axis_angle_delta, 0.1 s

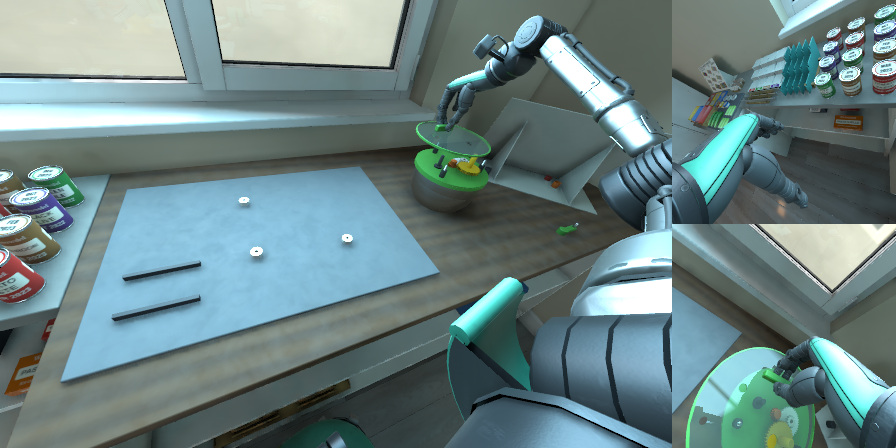R 505 -661 229, -1 5 -100, 97 -23 -2, 6, tips 15 35 124, 25 56 125, 7 57 125, -10 43 56, -22 41 51. L 389 428 212, 0 0 -100, -86 -51 0, 96, tips 15 12 123, 21 -106 124, 4 -106 125, -13 -107 122, -28 -104 102. Base. Head -35 35. Camera 160 -50 450, 54 -47 -70, -56 -82 11

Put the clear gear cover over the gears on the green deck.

right position: -0.2 -4.3 -0.2; rotation: -0.97 0.06 -0.23 0.8; gripper: 0.0; thumb: 0.2 2.4 -0.9; index: -0.3 -1.1 -0.4; middle: -0.1 -1.0 -0.4; ring: 0.0 0.0 0.0; little: 0.0 0.0 0.0
left position: 0.0 0.0 0.0
base: 0.0 0.0 0.0
